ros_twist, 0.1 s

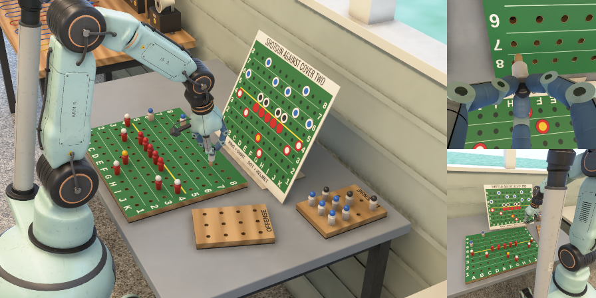R 370 50 137, 23 11 -97, 48 85 21, 9, tips 0 -12 145, 12 6 146, -11 7 145. Base. Camera -284 -1264 1092, 39 74 -55, 89 -46 1

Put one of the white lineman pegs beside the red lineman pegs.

twist: {linear: {x: -0.069, y: 0.224, z: 0.004}, angular: {x: 0.00, y: 0.00, z: 0.00}}
gripper: {position: 0.021}
thumb: {thumb_x: 0.000, thumb_y: 0.000, thumb_z: 0.000}
index: {index_x: 0.000, index_y: 0.000, index_z: 0.000}
middle: {middle_x: 0.000, middle_y: 0.000, middle_z: 0.000}
cmd_vel: {linear: {x: 0.000, y: 0.000}, angular: {z: 0.00}}
